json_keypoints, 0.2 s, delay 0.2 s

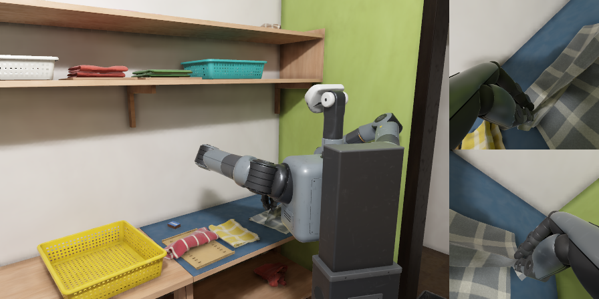R 625 -146 96, 9 2 -100, 96 26 9, 0, tips 16 37 124, 24 51 125, 6 50 125, -13 48 121. L 494 45 93, 8 3 -100, -94 -32 -8, 0, tips 15 -37 125, 24 -50 125, 6 -49 125, -13 -47 121. Base. Camera -868 504 663, 96 -17 -20, -18 -98 -2
{"right": {"points": [615.0, -148.0, 216.0, 615.8, -148.6, 95.6, 635.0, -143.4, 97.3], "thumb": [15.8, 36.8, 123.7], "index": [23.8, 50.5, 124.8], "middle": [5.6, 50.2, 124.7], "ring": [-12.6, 47.8, 121.1]}, "left": {"points": [484.9, 41.5, 212.3, 484.7, 42.3, 91.9, 503.6, 48.6, 93.6], "thumb": [15.2, -37.1, 124.5], "index": [23.7, -49.7, 124.7], "middle": [5.6, -48.7, 124.6], "ring": [-12.6, -47.5, 120.9]}, "base": [0.0, 0.0, 0.000]}

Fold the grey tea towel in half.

{"right": {"points": [597.7, -159.9, 199.7, 598.4, -160.6, 79.3, 617.6, -155.2, 81.0], "thumb": [19.1, 56.4, 116.6], "index": [22.7, 37.1, 119.3], "middle": [5.6, 44.7, 121.9], "ring": [-13.1, 48.5, 121.1]}, "left": {"points": [466.2, 28.5, 196.4, 466.0, 29.1, 76.0, 484.9, 35.8, 77.7], "thumb": [19.4, -58.9, 116.5], "index": [22.8, -36.9, 119.4], "middle": [5.6, -42.6, 121.8], "ring": [-12.2, -47.1, 120.7]}, "base": [0.1, 0.0, 0.000]}
